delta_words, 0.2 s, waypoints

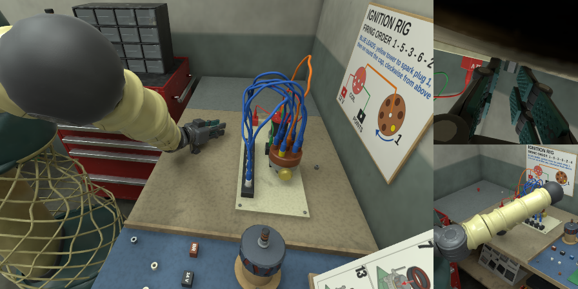R 0 490 744, 67 27 69, -72 0 69, 24. Base. Camera 520, -1 61 79, 100 1 0

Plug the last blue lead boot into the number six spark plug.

R left 2 up 9 near 3 tipaway 0 B500500500
